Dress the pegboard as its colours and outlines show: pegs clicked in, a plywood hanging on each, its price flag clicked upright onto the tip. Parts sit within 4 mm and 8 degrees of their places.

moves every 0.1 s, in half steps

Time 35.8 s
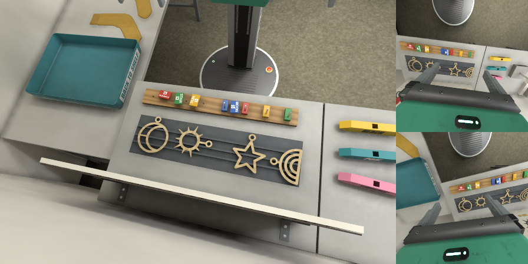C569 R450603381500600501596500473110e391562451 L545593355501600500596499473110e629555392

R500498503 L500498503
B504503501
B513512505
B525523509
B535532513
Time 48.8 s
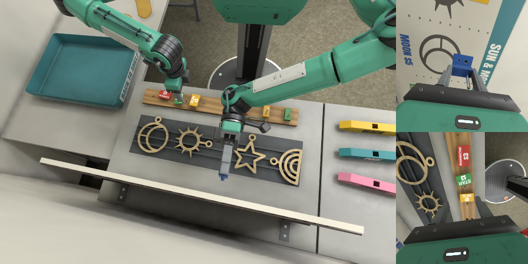C569 R463677354500600499520501598064e388606407 L499642270479501402500400499047e589592328

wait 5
R501498501
hold
hold
hold
L502498487
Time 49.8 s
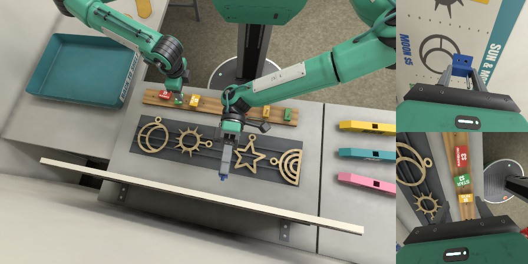C569 R463677354500600500521500598064e388606407 L499642270479501402500400499047e589592328

L500496473499500499500
L499496466
L499498469
L498498474
L498498477e489506500
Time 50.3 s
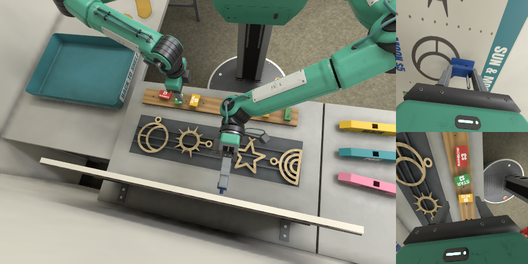C569 R463677354500600500521500598064e388606407 L498642261479500402499400500047e589594327

L497496479
L498496480
L499498487
hold
hold
hold
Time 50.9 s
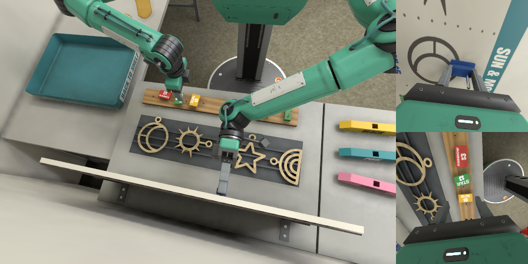C569 R463677354500600500521500598064e388606407 L497642258479500402499400500047e588595327

L499498487
L498498477
L496498471
L496498471
L497498470
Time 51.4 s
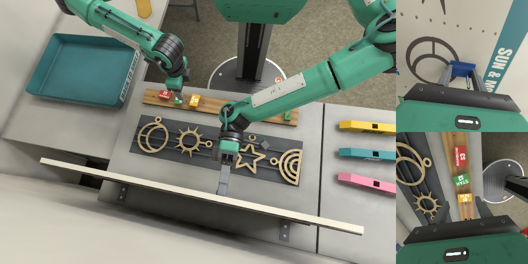C569 R464677355500600499521501598064e388606407 L497642257479500402499400500047e587596327

hold
hold
L498498480
L499498490
L501498499e496496501
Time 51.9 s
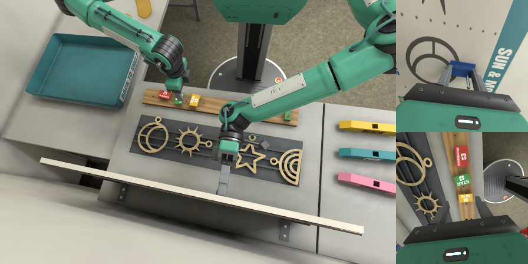C569 R463677354500600500521500598064e388607406 L497642257479500402499400500047e588596327

L503498506e497492503
L504498507
hold
hold
L503498506499500501516
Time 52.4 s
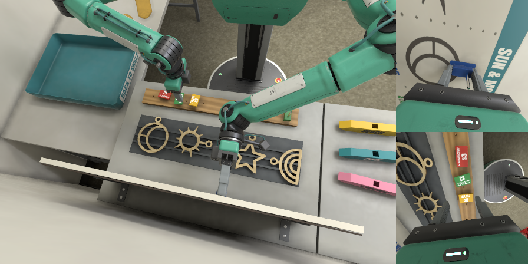C569 R463677354500600500521500598064e388606407 L497642257479500402499400500047e588594327

hold
hold
hold
hold
hold
L506498516
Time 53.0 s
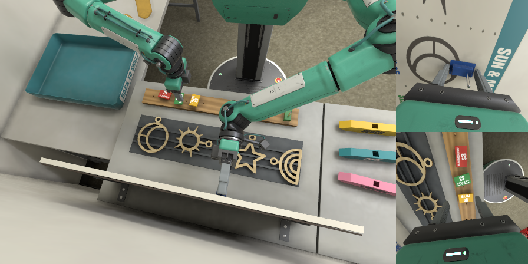C569 R463677354500600500521500598064e388606407 L497642258479500402500400501063e588594327

L511498539
L517496566
L522498589501500499500e510484505
L529504588511500498500e518476508
L538512565524500494500e532474508
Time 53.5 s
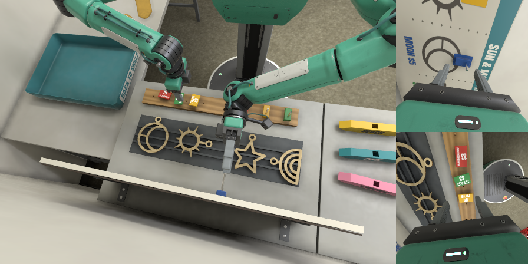C569 R463677354500600500521500598064e388606407 L502643275479503402499400497063e592590328

L549520545534498493500
L556524535537500493500
R517498498 L562528532539500492500
R540494493 L572530531539500492500e574482513
R567490487 L579532530537500493500e580486516
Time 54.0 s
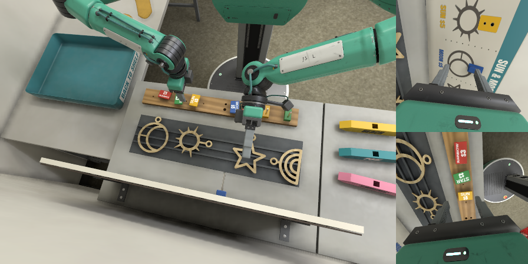C569 R467677353500600500521500598064e390606403 L517650284481536409491407465063e609585331

R591490481 L585534528537500493500e585490519
R608488479 L589536529539500492500
R614488480e582478406 L592536530539500492500
R614490480e589480410 L595536530539500492500
R616490478e596484415 L596536528537500490500
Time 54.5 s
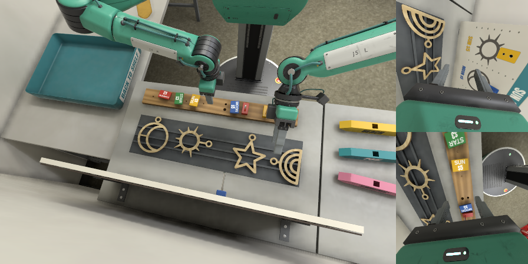C569 R494674348500600500521500598064e409600380 L540660292484567427485425435063e633583338

R613490478e595490424 L595536527536500492500
R613492478e599494431 L594536525539500492500e589536529
R613492478e600498438 L591534525539500492500e584546529
R614494477e604500445 L590534524539500492500e571540530
R613496478e604504451 L581528523536500492500e560544527
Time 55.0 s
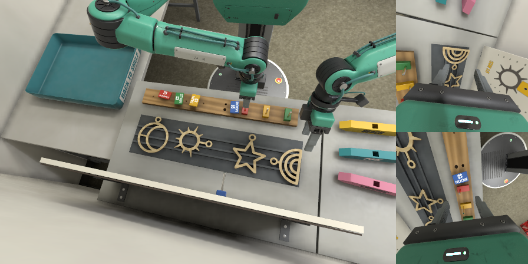C569 R524673341499600500521500598064e436597362 L565670298490588454481453414063e655591347

R611498479e607508457 L573526523537500490500e549542521
R610502478e608512464 L566524521539500492500e533530516
R610506478e609514471 L559520520539500492500e518516511
R601514480e603522476 L549516518536500492500
R586526484e587526483 L535510514529500493500
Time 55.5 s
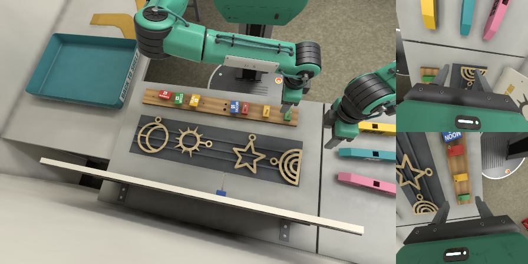C569 R554674335499600500521500598064e465600353 L582676303497599487478486403063e664598351

R554534488e557528488 L521506511522500494500
R521538497e526526493 L514504509517500495500
R500528500 L507500507510500496500
R497512503 L501498504504500499500
hold
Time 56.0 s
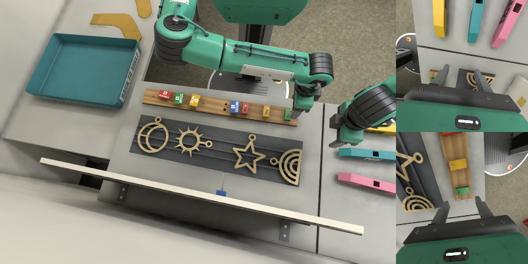C569 R561682333500600500521500598064e472605351 L586677305500600500478500402063e664598350

R500498503500500500500
hold
hold
hold
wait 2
R497498503
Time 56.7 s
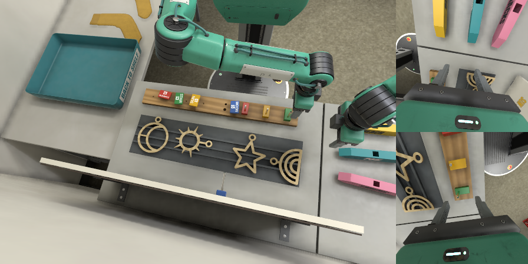C569 R562682333500600500521500598064e472605351 L586677305500600500478500402063e664598350

R494498503 L496498504
R493498501
hold
hold
hold
R498518504
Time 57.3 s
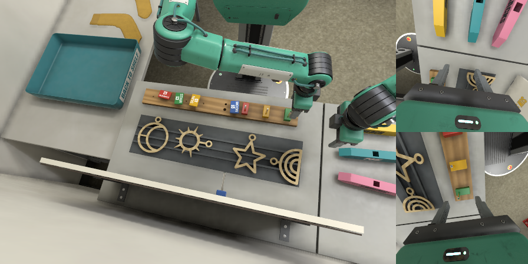C569 R561682333500600500521500598064e472605351 L586677305500600500478500402063e664598350

R494540505501502499500
R494556505
R493558504500502500500e506530495
R496550504
R498538504
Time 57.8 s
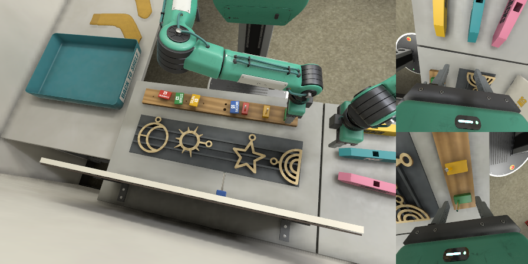C569 R560695334500600500522500598064e472612350 L586677305500600500478500402063e664598350

R500532503
R499526501
R499516501
hold
hold
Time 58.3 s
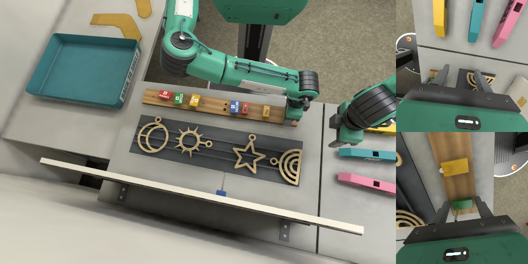C569 R560701334500600500522500598064e473616349 L586677305500600500478500402063e664598350

R498496504500500500460
R497496503500500500460
R499498501499500499460
R499498501499500499490
R498498504500500500490
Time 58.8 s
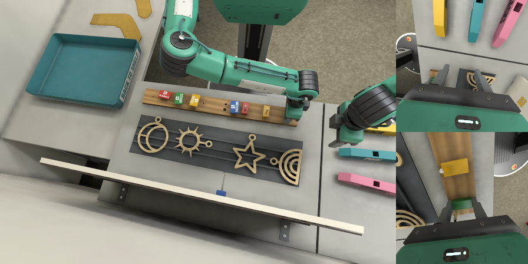C569 R560701334500600500522500598047e473616349 L586677305500600500478500402063e664598350

R500498503500500500490
hold
R499498501
hold
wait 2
R497476503
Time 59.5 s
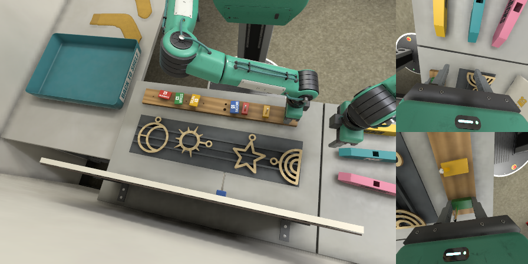C569 R560701334500600500522500598047e473616349 L586677305500600500478500402063e664598350

R493452501496500501500e496468504
R479442492484500504500e488446508 L497496503
R464448484471500507500
R450452478464500508500
R439452475463500507500 L496498504
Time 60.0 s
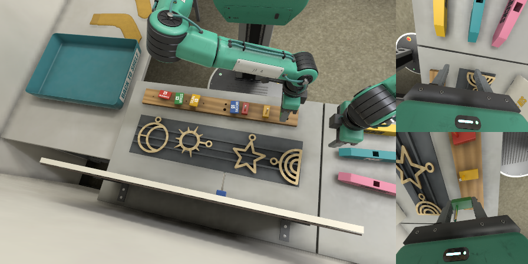C569 R553689330496598482522518596047e468602352 L586677305500600500478500402063e663598350

R429450470464500508500 L481494515
R419450465464500508500 L462490529
R412448464464500508500e449442530 L441486546
R405446462463500510500 L427484556
R405448462464500508500 L418484561e449472471
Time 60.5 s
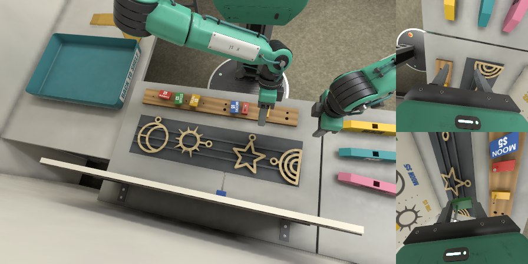C569 R532675320489586451519551584047e455586359 L574675313500600500478500402063e658595347

R404450460466500507500 L415486564e438470468
R401450460466500507500 L414488566e432474467
R401450460467500508500 L414492566e428478466
R403452459467500508500 L415500564e422482465
R403452459466500507500 L418508561e418486467
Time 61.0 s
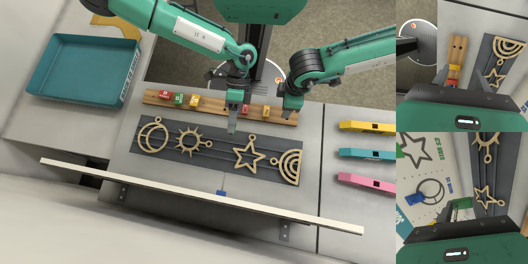C569 R503662308484564425514577562047e437578370 L550673331500600500478500402063e639588338

R403456459466500507500 L434524549
R403454456464502508500 L452536536
R407454455464502508500 L475538520
R411456456464500508500e428540531 L494532508
R416458458463500510500e420566528 L503520503
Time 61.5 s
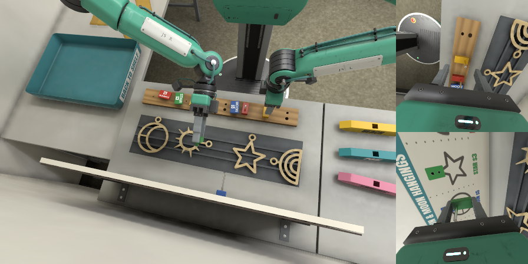C569 R478650295481535409508594535047e418582380 L541682337500600500478500402063e626590332

R423462460461500508500e431572522 L501506501
R432466462461500508500e445568517
R445470464464500508500e458568511
R456476461469500507500e473558503
R468484459476500506500e492536494
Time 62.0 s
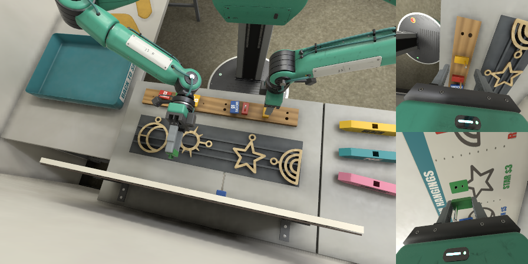C569 R462643284479504402501600504047e404599385 L541682337500600500478500402063e627590332

R480488461487500504500e506514489
R492494467496500501500
R499496482
R502498496
hold
hold
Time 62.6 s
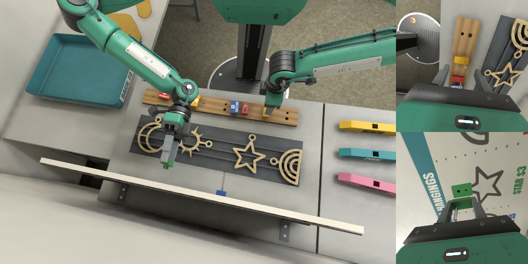C569 R460642278479500402500600500047e405601383 L541682337500600500478500402063e627590332

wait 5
R503498503 L501500501
R504498502
hold
L501498501
hold
R499498501
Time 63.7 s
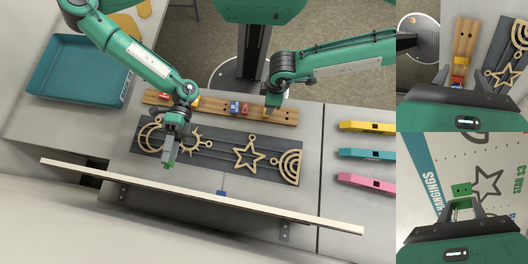C569 R461642278479500402500600500047e406601383 L542682337500600500478500402063e627590332

R490498492
R481500479
R480500472
R484500471e506504492
R490500474e510502488
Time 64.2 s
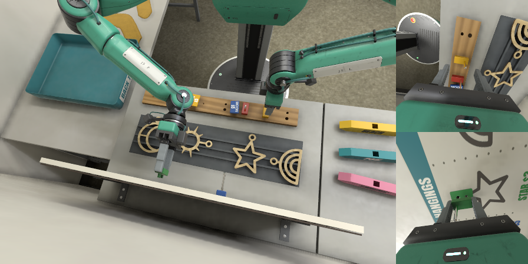C569 R456643272479500402500600500047e405602382 L541682337500600500478500402063e627590332

R494498478e510504488
R497498479e510506488
R495498480e510506488
R498498489e508504490
R500496494
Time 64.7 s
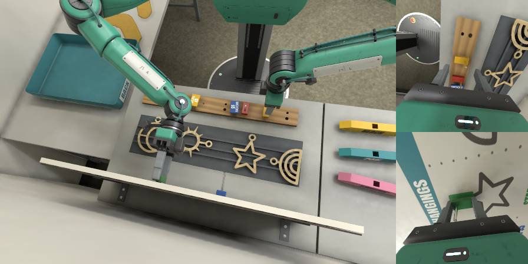C569 R455643268479500402500600500047e407602381 L541682338500600500478500402063e627590332

hold
hold
R498496486
R497496479
R494496473
R493496466
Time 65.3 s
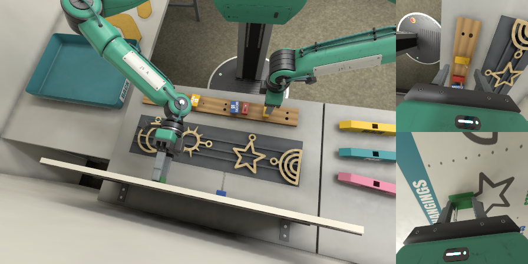C569 R455643267479501402500600501047e408603380 L541682338500600500478500402063e627590332

R493496466497500500500
hold
hold
R496496484
R499496493
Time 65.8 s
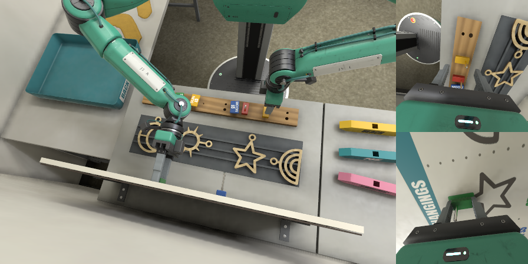C569 R455643266479501402500600501047e408603380 L541682338500600500478500402063e627590332

R500496500e501494501
R503496506
R504496507
hold
hold
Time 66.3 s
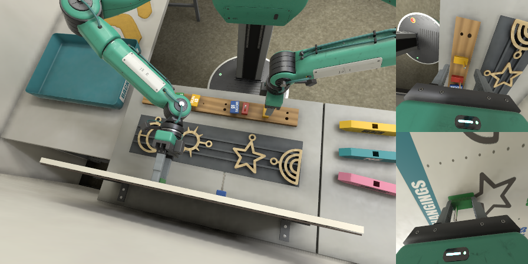C569 R455643266479501402500600501047e407602380 L541682337500600500478500402063e627590332

R504496507499500501516 L503516506
L501536507
L501552507500502500500e481524485
L501556504
L501548501
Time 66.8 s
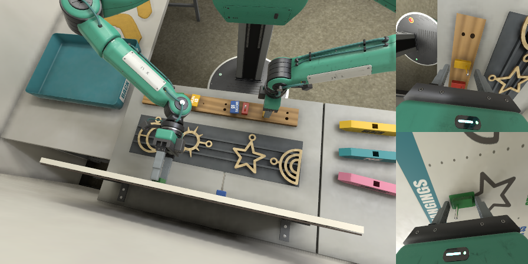C569 R455643267479500402500600500063e407602380 L542692338500600500477500403063e624595330

L501538501
L500530503
L501526504
L501514501
L501504501
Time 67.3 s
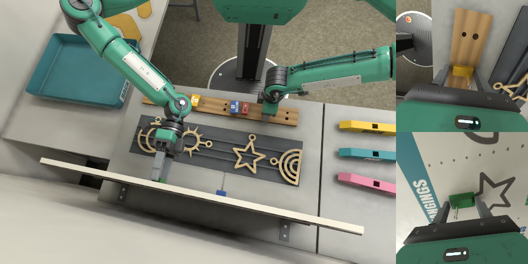C569 R455643267479500402500600500063e407602380 L542700338500600500477500403063e622600328

hold
L501498501500500500460
L501498501500500500460
L501498501500500500460
L500498503500500500490
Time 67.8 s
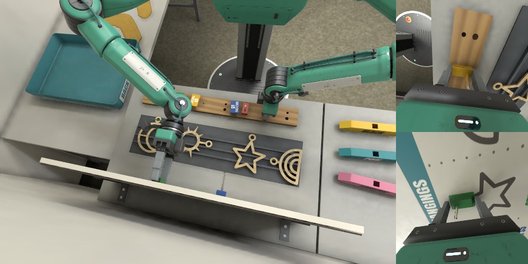C569 R455643267479500402500600500063e407602380 L542700338500600500477500403047e622600328

L500498503500500500490
L501498501499500501490
hold
hold
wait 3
R506498527 L500474500499500499500
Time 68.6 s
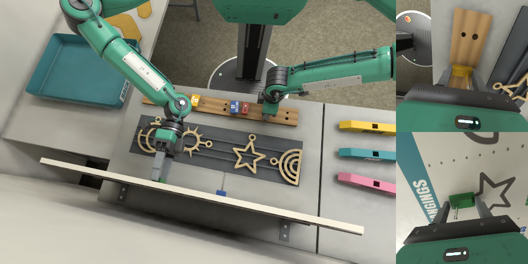C569 R455643267479500402500600500063e407602380 L542700338500600500477500403047e623600328

R512500554 L500450497494500500500e505468512
R519498583501500499500 L499442487481500503500e509456516
R523500596506500497500 L500448476470500506500e508456517
R532506585517500495500 L500450462463500507500
R535514562530500494500e502468511 L502450455461498508500
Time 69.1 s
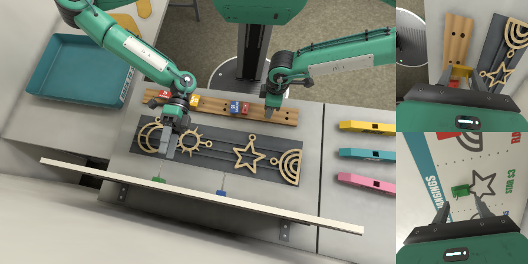C569 R460644286479506402502600506063e402600387 L541687333496598481478480405047e625589332

R542518551537500493500 L502450446461498508500
R549520553539500492500 L503448441460500510500
R553522555539500492500 L503446438461500508500
R557522556539500492500e529466487 L502444434461500508500
R562526559539500492500e535466482 L500444426460500510500
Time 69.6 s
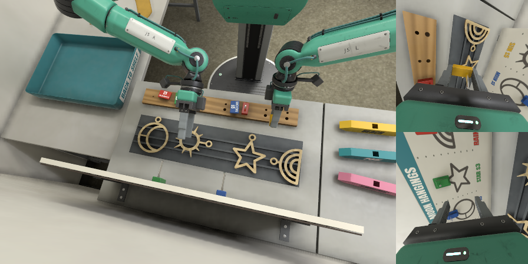C569 R473649300481540411509591540063e406590387 L542674316489585448481447417047e629583336

R567528561539500492500e536472478 L502444425460498510500
R568528560539500492500e537478475 L503444424461498508500
R571528560539500492500e541482471 L502444425461500508500
R572532561539500492500e541488468 L501446424460500510500
R572532561539500492500e543494466 L502448425460500510500
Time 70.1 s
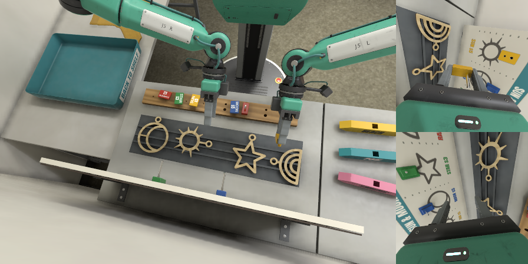C569 R491657316485570430515571569063e417584380 L542659295483560422487420442047e633583338

R570532558539500492500e543500466 L500452426461500508500
R568532557539500492500e540508466 L499454431461500508500e513546485
R566534554540500490500e538514465 L499456433460498510500e512554481
R564534552540500490500 L502460434459498508500e502542482
R557532548537500490500 L498464442459500508500e494532484
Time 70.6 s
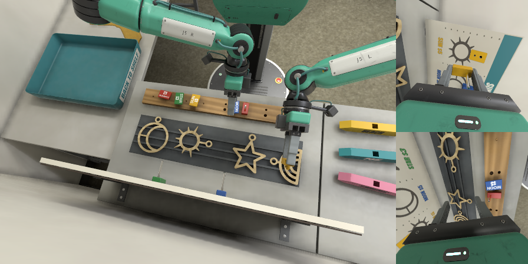C569 R509666330491591460519541589063e428585371 L542648276480527406494404473047e636591335

R552532548537500490500 L495468447461500508500e488532484
R543532542539498492500 L494474449467500508500
R537532534539498492500 L492480450473500506500e492540483
R530534530534500493500 L492488456e498542486
R522534524527500494500 L493494463e496530490
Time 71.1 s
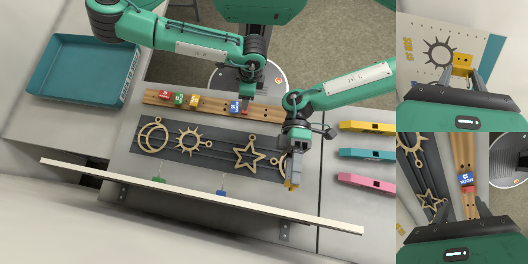C569 R521675340498600493521508598063e434595363 L540642262479501402500400499047e634600331

R511536515516500496500 L495496480499500501500
R503532506506500497500
R499520501
R499506501
hold
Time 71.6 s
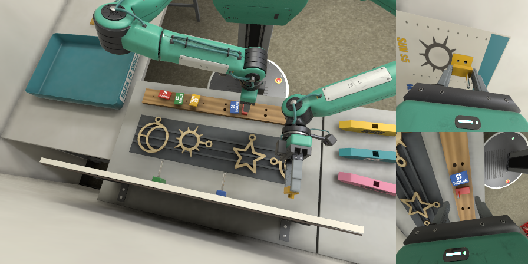C569 R522682342500600500521500598063e435601361 L540642259479500402501400500047e633602331

hold
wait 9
R497500503 L497496503
hold
hold
hold
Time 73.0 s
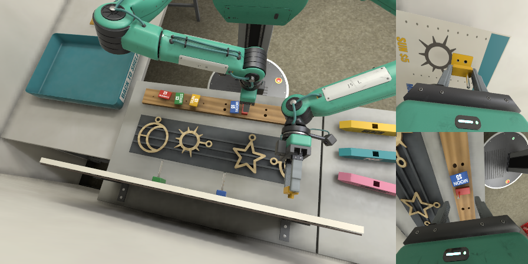C569 R522682342500600500521500598063e435601361 L539642259479500402501400500047e633602330

L502498490499500499500
L501498477
L498500474
L495498477
L495498480
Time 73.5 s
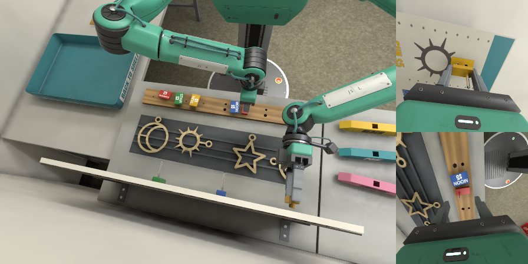C569 R522682342500600500521500598063e435601361 L539642253479500402500400500047e632603330

L495496483
L495498483e486494497
L495498483501500499500e486496497
hold
L496496493
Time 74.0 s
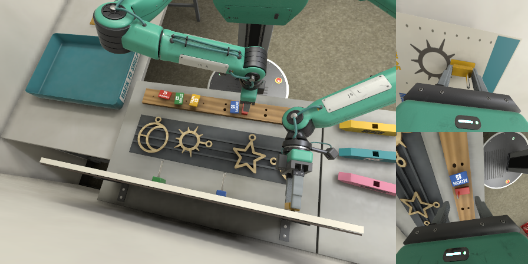C569 R522682342500600500521500598063e435601361 L539642250479501402499400499047e630603329

hold
hold
L495496486
L493496477
L491496470
L492496464
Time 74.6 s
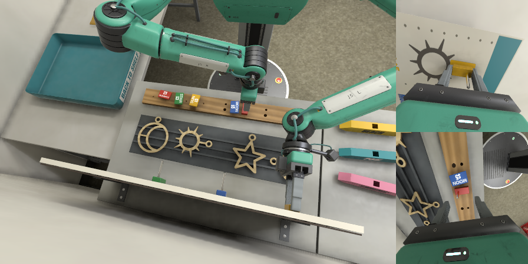C569 R522682342500600500521500598063e435601361 L538642248479501402499400499047e630603329

L493496469
hold
hold
L497498481
L498498491
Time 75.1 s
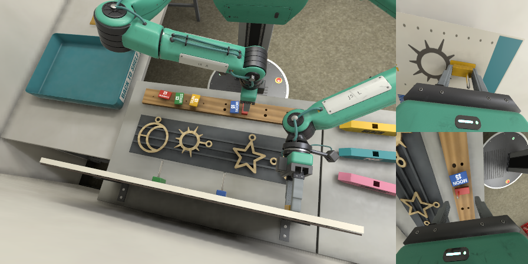C569 R522682342500600500521500598063e435601361 L538642248479501402499400499047e630604329

L499498499e497496500
L498498507
L500498508
hold
hold
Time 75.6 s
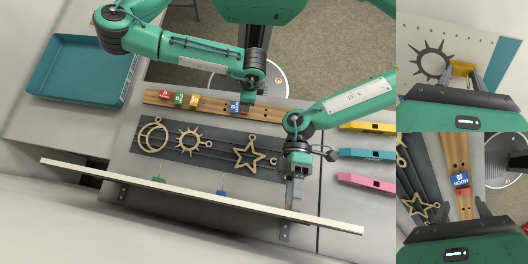C569 R522682341500600500521500598063e435601361 L538642248479501402499400499047e630603329

R497516506500502500500 L498498507497500500516
R495536507
R494554508500502500500
R495558507e505532490 L500498503500500500500
R498550504499502499500e506526492
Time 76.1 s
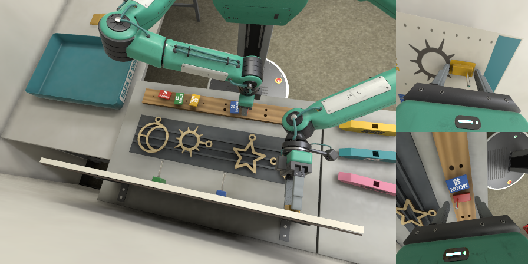C569 R521694343500600500522500598063e435606360 L538642249479500402499400500063e630603329

R500538503
R500532503
R499528501 L500496503
R499516501
hold
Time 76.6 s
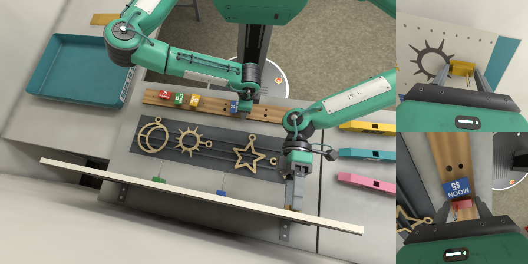C569 R521701343500600500523500597063e436611358 L539642249479500402499400500063e630603329

hold
R500498503500500500460
R500498503500500500460
R500498503500500500460
R500498503500500500490
R500498503500500500490
R499498501499500501490
